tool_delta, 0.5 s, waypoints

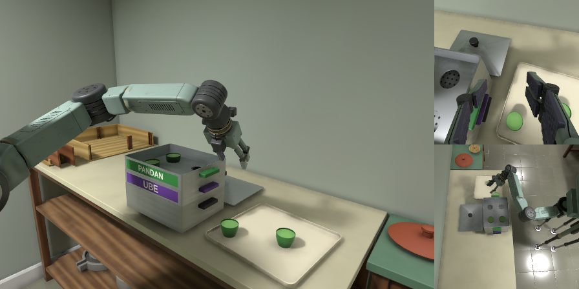R 53 266 816, 28 76 59, 90 1 -44, 64. Base. Camera 485, 1 27 96, 100 -2 0

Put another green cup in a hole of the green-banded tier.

R438654520495496505500 B500500500
